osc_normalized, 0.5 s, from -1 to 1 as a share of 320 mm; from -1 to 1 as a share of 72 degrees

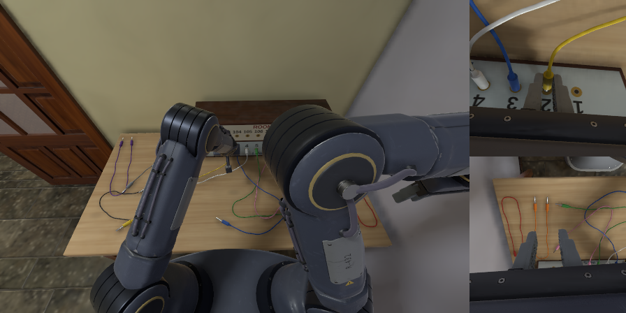R 237 -389 383, 10 1 -99, -10 99 0, 29. L 610 37 70, 49 2 -87, -3 100 1, 12. Base. Head 0 52. Camera 47 -1 774, 61 0 -79, 0 -100 0

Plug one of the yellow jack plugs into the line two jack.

[-0.002, 0.000, 0.000, 0.000, 0.000, 0.000, 0.48, 0.050, 0.002, 0.003, 0.000, 0.000, 0.000, 1.00, 0.000, 0.000, 0.000, 0.000, 0.000]
